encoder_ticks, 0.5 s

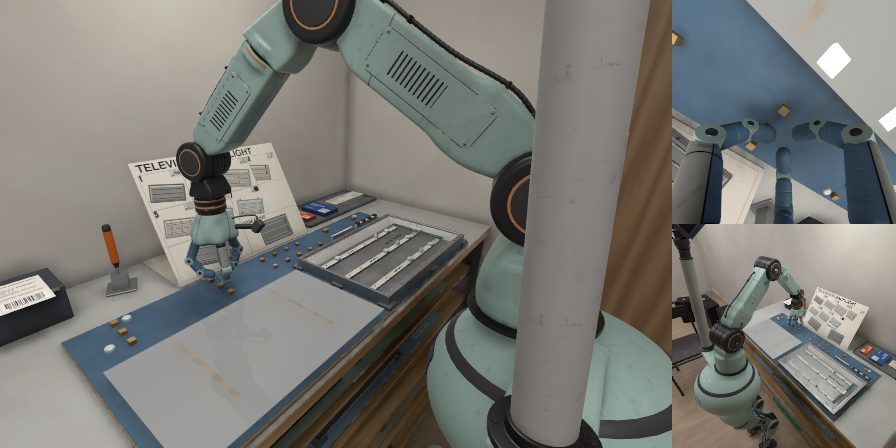R joints -14 41 91 -1 43 -86, 512 139 51, -4 1 -100, -19 98 1, 21, tips 0 -18 132, 16 9 133, -16 9 132. Torso joints 287. Base. Camera -83 498 440, 58 -73 -37, -78 -62 1
1885,2515,3080,2034,2542,1072,21,0,-18,132,16,9,133,-16,9,132,287,0,0,2048

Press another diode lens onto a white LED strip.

1788,2640,2823,2035,2683,1139,21,0,-18,132,16,9,133,-16,8,132,287,0,0,2048
